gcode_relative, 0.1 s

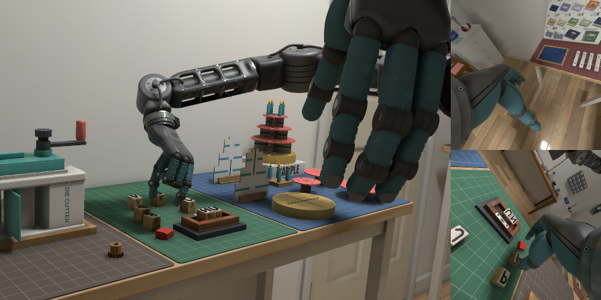R 593 -217 68, 23 26 -94, -73 68 1, 35, tips 15 13 124, 15 81 126, 7 44 74, -10 40 66. L 443 455 310, 23 -22 -95, -2 -97 22, 96, tips 15 12 123, 21 -106 124, 4 -106 125, -13 -107 122. Base. Camera 529 813 362, -5 -98 -18, -100 3 7

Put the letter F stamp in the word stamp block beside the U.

T1 G91 G1 X2.7 Y0.1 Z-2.4 A0.0 B0.0 C0.0 S35.1
